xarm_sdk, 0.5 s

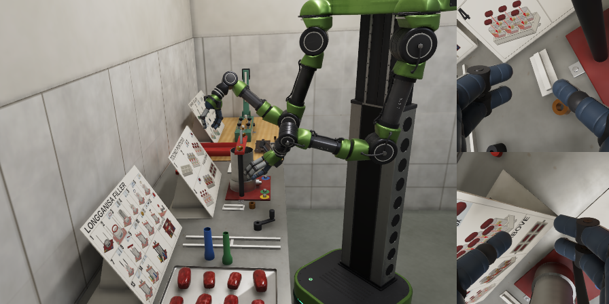R 443 -543 1054, 20 -12 -97, -98 -10 -19, 38, tips 0 -28 145, 12 27 147, -12 27 147. L 493 -156 938, 65 -42 -64, -76 -34 -55, 36, tips 0 27 145, 12 -26 147, -12 -26 146. Base. Camera 1316 943 1567, -51 -78 -36, -83 56 -5
right.set_servo_cartesian([443.0, -543.0, 1053.8, -169.0, -8.1, -85.8])
right.set_gripper_position(254)
right.move_thumb(0.0, -27.8, 145.2)
right.move_index(11.5, 26.9, 146.6)
right.move_middle(-11.5, 26.9, 146.6)
left.set_servo_cartesian([492.6, -155.7, 937.5, -139.1, -32.4, -91.0])
left.set_gripper_position(241)
left.move_thumb(0.0, 26.6, 145.3)
left.move_index(11.5, -26.3, 146.7)
left.move_middle(-11.5, -26.4, 146.5)
base.move(0.0, 0.0, 0.0)

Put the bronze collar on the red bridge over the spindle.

right.set_servo_cartesian([443.1, -542.9, 1053.8, -169.0, -8.1, -85.8])
right.set_gripper_position(252)
right.move_thumb(0.0, -27.7, 145.2)
right.move_index(11.5, 26.8, 146.7)
right.move_middle(-11.5, 26.7, 146.6)
left.set_servo_cartesian([498.8, -148.2, 904.6, -168.2, -23.4, -43.1])
left.move_thumb(0.0, 27.2, 144.8)
left.move_index(11.5, -26.9, 147.0)
left.move_middle(-11.5, -26.7, 146.6)
